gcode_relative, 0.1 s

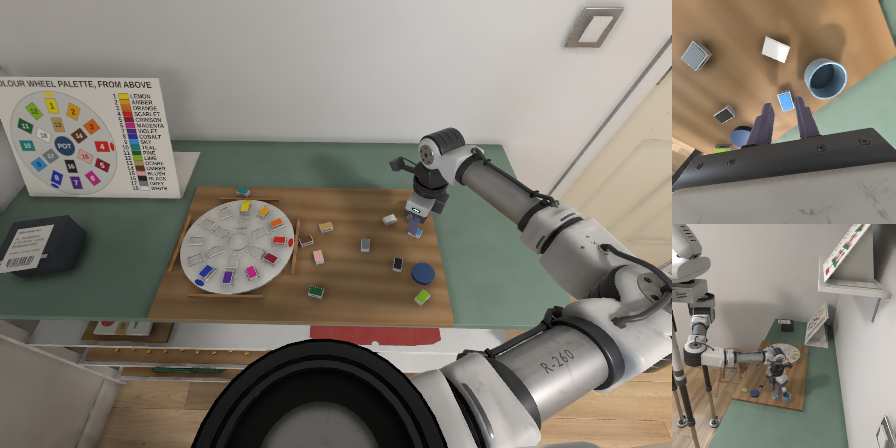R 678 -254 59, 0 1 -100, 78 -62 0, 30. Base. Head -7 53. Camera 243 -9 668, 60 -7 -80, -12 -99 0

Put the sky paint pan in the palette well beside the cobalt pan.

G91 G1 X-0.6 Y-0.1 Z-1.1 A-0.3 B0.1 C0.2 S29.8
